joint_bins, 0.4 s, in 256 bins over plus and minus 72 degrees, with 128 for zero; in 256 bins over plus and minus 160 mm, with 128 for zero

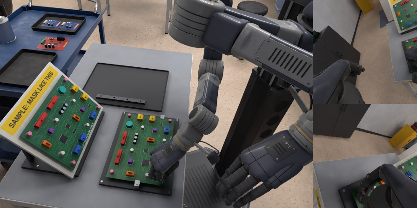R joints -66 31 11 64 -37 -67 52, 426 199 46, 6 2 -100, 99 16 7, 1, tips 16 38 124, 24 53 125, 6 56 125, -10 43 56, -22 42 51. L joints -10 104 84 127 -72 -102 -114, 328 383 308, 0 0 -100, -100 0 0, 96, tips 15 12 123, 21 -106 124, 4 -106 125, -13 -107 122, -28 -104 102. Torso joints 708. Base. Camera 596 540 751, -26 -66 -70, -94 33 4

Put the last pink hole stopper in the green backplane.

123 137 134 113 115 119 154 2 128 128 128 127 127 127 128 128 128 128 128 128 128 128 128 128 128 128 128 128 128 128 255 128 128 128 128 128 128 128 128 128 128 128 128 128 128 128 129 128 128 128
